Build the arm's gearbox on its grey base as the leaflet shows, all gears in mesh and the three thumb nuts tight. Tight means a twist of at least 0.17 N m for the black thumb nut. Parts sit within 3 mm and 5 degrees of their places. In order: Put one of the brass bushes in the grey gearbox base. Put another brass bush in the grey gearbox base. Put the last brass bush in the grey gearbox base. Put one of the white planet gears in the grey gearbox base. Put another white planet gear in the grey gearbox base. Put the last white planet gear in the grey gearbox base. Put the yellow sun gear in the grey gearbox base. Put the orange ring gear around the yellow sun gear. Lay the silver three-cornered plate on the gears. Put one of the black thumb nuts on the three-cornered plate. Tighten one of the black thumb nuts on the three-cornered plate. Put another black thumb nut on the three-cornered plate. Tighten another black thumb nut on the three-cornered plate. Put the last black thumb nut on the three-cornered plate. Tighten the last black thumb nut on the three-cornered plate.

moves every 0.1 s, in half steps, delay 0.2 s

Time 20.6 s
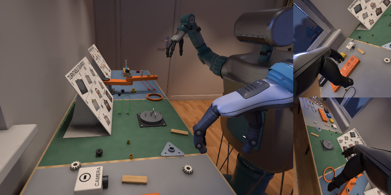C523 R547538510500600500428500431096t515488623i524605624m506606625e606543546 L541553313500600500600500490063t515493624i524417625m506413625e624531279

L488558438500536500500t500490500i500511500m500512500
L486558437500536500500t500491500i500505500m500511500
L486558437498536501500t500491500i500503500m500505500
L486558437498536501500t500497500m500504500
L487558439500536500500m500501500
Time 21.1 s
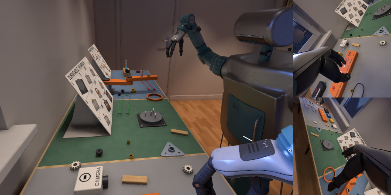C523 R547538510500600500428500431096t515488623i524605624m506606625e606543546 L537569296500600500591500459030t515477625i524432625m506431625e627538278

L487560439500536500500t500497499i500503499m500503499
L487560436498536501500t500498500i500501500m500501500
L488554441498534501500t500497500i500501500m500502500e444506511
L491534464498522501500t500494499i499503500m500503499
L495510487t499500500i500499500m500499500
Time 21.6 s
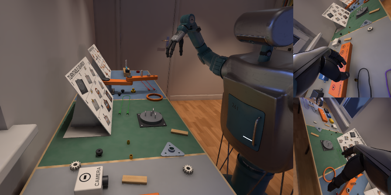C523 R547538510500600500428500431096t515488623i524605624m506606625e606543546 L534584280500600501574501432024t515473624i524435625m506434625e619542279

Lt500501500
hold
hold
L505530497
L510560497
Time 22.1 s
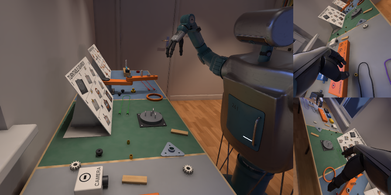C523 R547538510500600500428500431096t515488623i524605624m506606625e606543546 L533587277500600500569500428023t515472624i524434625m506434625e614542280

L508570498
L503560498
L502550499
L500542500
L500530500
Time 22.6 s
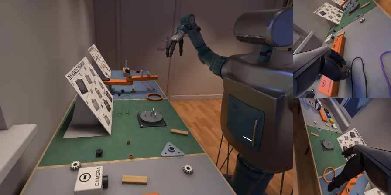C523 R547538510500600500428500431096t515488623i524605624m506606625e606543546 L534601276500600500569500428024t515472624i524433625m506433625e615546280

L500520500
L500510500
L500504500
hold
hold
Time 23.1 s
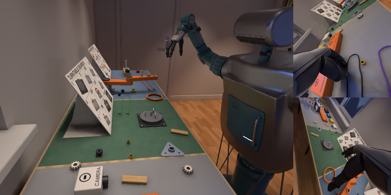C523 R547538510500600500428500431096t515488623i524605624m506606625e606543546 L534607276500600500569500428024t515472624i524433625m506433625e614549280

L500482500
L500462500
L505444502
L515438506e519474494
L537444516
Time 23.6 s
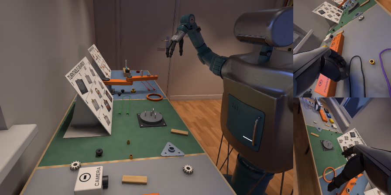C523 R547538510500600500428500431096t515488623i524605624m506606625e606543546 L534602276500600500569500428024t515472624i524433625m506433625e615548280

L559454524
L573460528
L571464529
L545480519
L516494507
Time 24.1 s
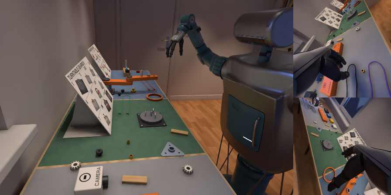C523 R547538510500600500428500431096t515488623i524605624m506606625e606543546 L547589282499600499569500428024t515472624i524433625m506433625e629544277

hold
hold
hold
L511530503
L520558507
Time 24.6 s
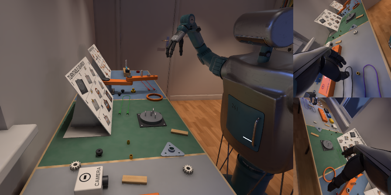C523 R547538510500600500428500431096t515488623i524605624m506606625e606543546 L551587283500600500569500428024t515472624i524433625m506433625e635544277

L520566507
L512560505
L505552502
L502542499
L500532500
